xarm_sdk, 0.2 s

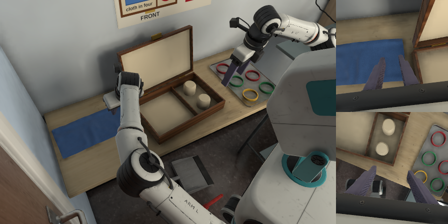R 406 -261 1013, 20 -2 -98, -8 -100 0, 82. L 687 70 893, 44 -8 -89, -26 -96 -4, 35. Base. Camera 133 433 1652, 41 -49 -77, -75 -66 2
right.set_servo_cartesian([406.2, -260.7, 1013.3, 180.0, -11.8, -4.8])
right.set_gripper_position(544)
left.set_servo_cartesian([687.0, 70.3, 892.9, -177.6, -26.6, -16.2])
left.set_gripper_position(235)
base.move(0.0, 0.0, 0.0)

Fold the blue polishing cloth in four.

right.set_servo_cartesian([406.2, -260.7, 1013.2, 180.1, -11.8, -4.7])
left.set_servo_cartesian([698.3, 43.7, 896.8, -176.9, -26.9, -16.5])
